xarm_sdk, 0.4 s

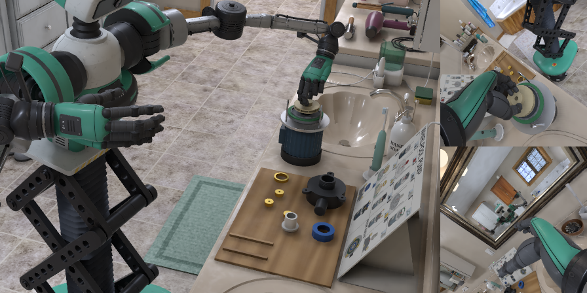R 427 -334 585, 31 95 -4, 95 -31 6, 96, tips 15 -12 123, 21 106 124, 4 106 125, -13 107 122, -28 104 102. L 403 572 209, -1 -1 -100, 5 100 -1, 25, tips 16 -26 124, 24 -67 125, 6 -67 126, -10 -43 56, -22 -42 51. Base. Camera 1015 -1106 1077, -41 75 -51, 87 50 4
right.set_servo_cartesian([426.8, -333.9, 584.6, 124.3, -85.7, 127.8])
right.set_gripper_position(850)
right.move_thumb(14.9, -12.0, 123.1)
right.move_index(21.1, 105.6, 124.2)
right.move_middle(3.9, 106.3, 125.3)
right.move_ring(-12.5, 106.7, 121.6)
right.move_little(-28.1, 104.4, 102.2)
left.set_servo_cartesian([403.0, 572.2, 209.1, -179.5, -0.6, 176.9])
left.set_gripper_position(224)
left.move_thumb(16.0, -26.4, 124.0)
left.move_index(23.7, -66.7, 125.0)
left.move_middle(6.1, -66.7, 125.5)
left.move_ring(-10.0, -43.1, 55.8)
left.move_little(-21.8, -41.8, 50.7)
base.move(0.0, 0.0, 0.0)

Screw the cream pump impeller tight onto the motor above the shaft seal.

right.set_servo_cartesian([425.8, -333.8, 584.9, 123.6, -85.6, 128.4])
left.set_servo_cartesian([402.4, 573.7, 210.0, -179.9, -1.0, 177.9])
left.set_gripper_position(215)
left.move_thumb(15.8, -25.9, 123.3)
left.move_index(23.5, -67.7, 125.0)
left.move_middle(6.1, -67.8, 125.6)
left.move_ring(-10.1, -43.4, 55.6)
left.move_little(-21.5, -41.8, 50.7)
base.move(0.0, 0.1, 0.0)
